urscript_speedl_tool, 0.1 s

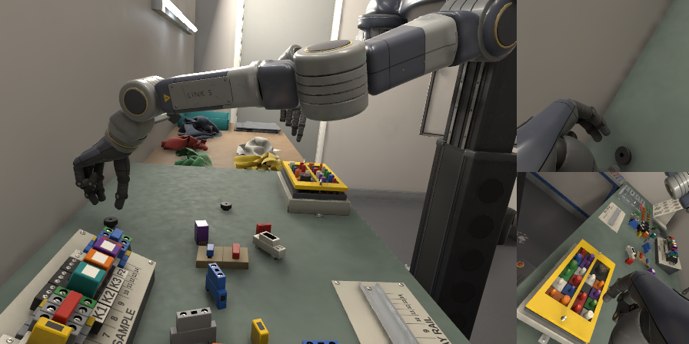R 124 176 1037, 1 100 0, 6 0 -100, 47, tips 15 4 124, 15 89 126, 6 44 74, -10 40 66, -22 40 59. L -272 270 667, 0 100 0, 90 0 -43, 38, tips 15 -20 125, 24 -73 125, 6 -73 126, -10 -40 67, -21 -39 60. Base. Camera 1179, 2 28 96, 100 -8 0

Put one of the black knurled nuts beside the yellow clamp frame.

speedl(in_tool([0.000, 0.000, 0.000, 0.00, 0.00, 0.00]), a=5) # right
rq_move(129) # right
set_thumb([0.000, 0.000, 0.000]) # right
set_index([0.000, 0.000, 0.000]) # right
set_middle([0.000, 0.000, 0.000]) # right
set_ring([0.000, 0.000, 0.000]) # right
set_little([0.000, 0.000, 0.000]) # right
speedl(in_tool([0.007, -0.002, 0.044, 0.00, 0.00, 0.00]), a=5) # left
rq_move(156) # left
set_thumb([-0.001, -0.010, -0.009]) # left
set_index([0.000, 0.000, 0.000]) # left
set_middle([0.000, 0.000, 0.000]) # left
set_ring([0.000, 0.000, 0.000]) # left
set_little([0.000, 0.000, 0.000]) # left
set_base([0.000, 0.000, 0.00])
